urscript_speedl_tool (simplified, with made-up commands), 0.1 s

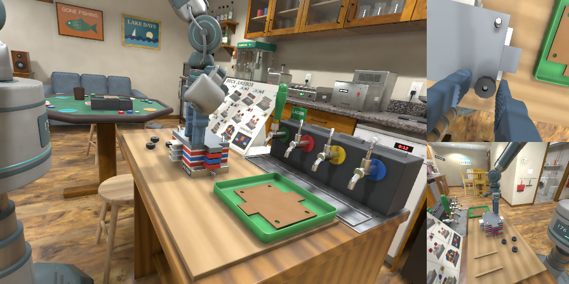R -24 177 560, 0 100 0, 41 0 -91, 41. Camera 295, 3 30 95, 99 -10 0

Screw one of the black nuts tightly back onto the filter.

speedl(in_tool([0.037, -0.005, 0.005, 0.02, -0.02, -2.25]), a=5)
rq_move(137)
